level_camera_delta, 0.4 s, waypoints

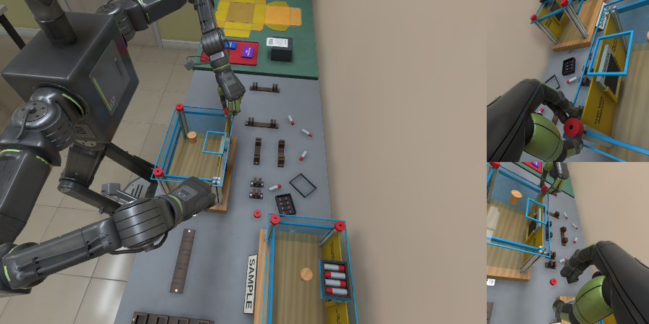R -101 580 256, 5 100 8, 51 -9 85, 33, tips 14 22 124, 23 71 125, 7 71 125, -10 40 66, -22 39 60. L -36 677 669, -1 100 -1, -59 0 81, 26, tips 15 -23 125, 25 -64 127, 7 -64 125, -10 -43 56, -22 -42 51. Base. Camera 892, 2 83 55, 100 -3 0

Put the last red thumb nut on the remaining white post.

R500499501t500500500i500500500m500500500r500500500l500500500 L500500499500500500509t500502500i499492499m500492500r500502505l501503506 B500500500
